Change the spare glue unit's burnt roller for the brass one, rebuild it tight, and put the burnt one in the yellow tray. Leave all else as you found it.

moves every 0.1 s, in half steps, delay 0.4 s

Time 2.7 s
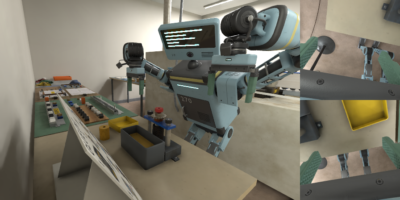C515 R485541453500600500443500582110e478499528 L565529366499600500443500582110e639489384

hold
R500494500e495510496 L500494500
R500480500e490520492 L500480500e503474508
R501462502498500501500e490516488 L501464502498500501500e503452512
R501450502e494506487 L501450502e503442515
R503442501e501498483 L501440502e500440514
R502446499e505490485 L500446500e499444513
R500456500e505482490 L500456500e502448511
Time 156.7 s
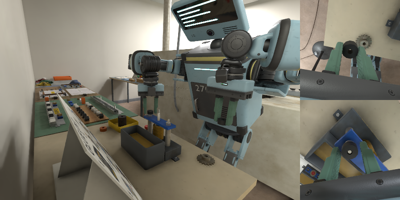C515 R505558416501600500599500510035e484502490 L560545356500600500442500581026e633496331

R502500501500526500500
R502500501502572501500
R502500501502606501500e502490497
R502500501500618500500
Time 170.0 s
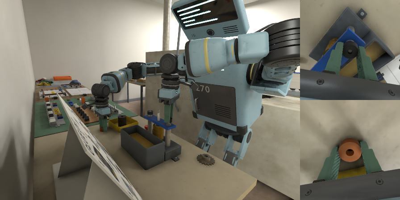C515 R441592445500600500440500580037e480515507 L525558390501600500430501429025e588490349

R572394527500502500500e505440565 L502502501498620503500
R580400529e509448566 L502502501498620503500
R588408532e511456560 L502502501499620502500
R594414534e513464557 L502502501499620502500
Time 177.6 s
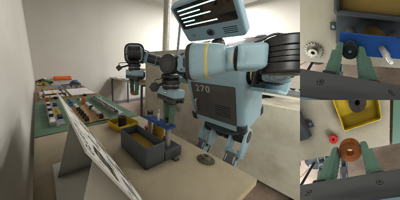C515 R483545460500600500441500581037e485491537 L525558390501600500474500597025e588498347

hold
L500500500500492500500
L500500500502450501500
L500500500503406500500
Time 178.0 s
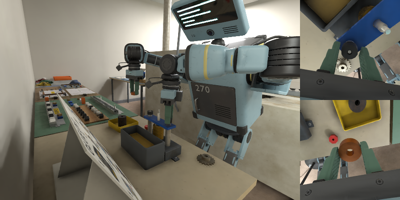C515 R483545460500600500441500581037e485491537 L525558390501600500538500593036e588498347

L500500500501384498500e500488503
L500500500501382498500
L500500500503382500500
L501502498503380500500e502488501
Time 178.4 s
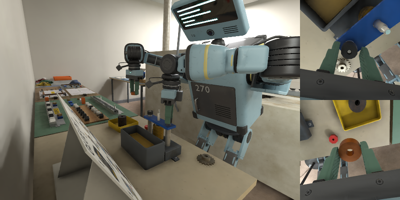C515 R483545460500600500441500581037e485491537 L525558390500600500503500600036e588498346

L500500500503380500500
L500498500503382500500
L500500500503382500500e500486503
L500500500501380498500
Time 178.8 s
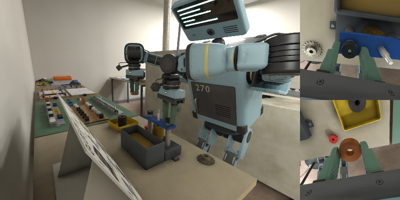C515 R483545460500600500441500581037e485490537 L525558390500600500425500566036e588496347

L500500500501380498500
L500500500503382500500e499484504
L500500500503382500500
L500500500503382500500
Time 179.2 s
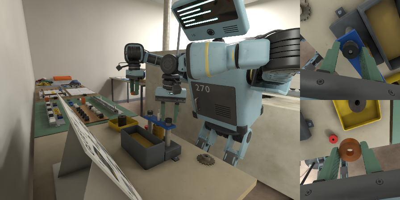C515 R483545460500600500441500581037e485490537 L525558390500600500400500494036e588493348

L499498502503380500500
L500500500501380498500e500480507
L500500500501382498500
L500500500503382500500
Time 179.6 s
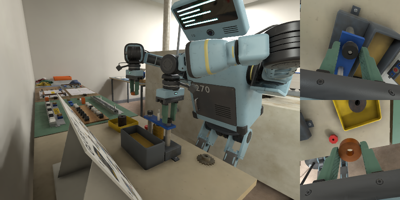C515 R483545460500600500441500581037e485491537 L525558390500600500441500419036e588490348

L500500500503380500500e500480507
L500498500501380498500
L502500501501382498500
L500498500503382500500
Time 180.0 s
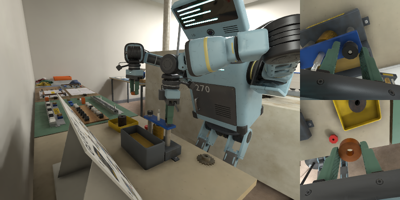C515 R483545460500600500441500581037e485490537 L525558390500600500525500403036e588486350

L500500500503382500500e500478510
L500500500503382500500
L500500500503380500500e497470518
L500504500501388498500
